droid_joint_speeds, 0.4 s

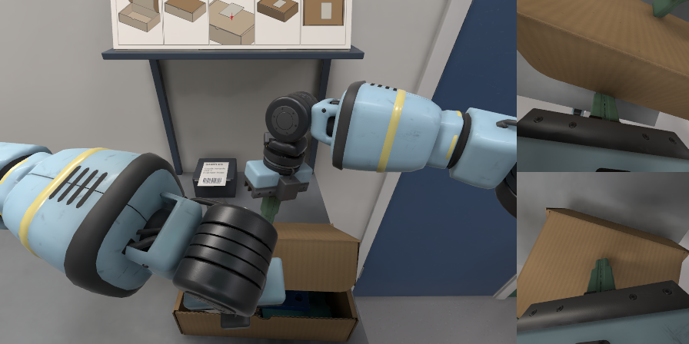R joints 121 16 -97 78 109 -81 36, 527 -17 148, -10 18 -98, 42 -88 -21, 0. L joints 120 18 -95 126 76 -91 112, 380 29 132, 33 2 -94, 6 -100 0, 0. Torso joints 443. Base. Head 0 36. Camera 181 0 511, 81 0 -59, 0 -100 0

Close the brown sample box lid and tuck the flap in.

[-0.01, 0.02, -0.01, 0.05, -0.02, 0.02, 0.03, 0.96, -0.01, -0.02, 0.00, 0.02, -0.01, -0.01, 0.04, 0.96, 0.000, 0.000, 0.000, 0.000, 0.00, 0.00]
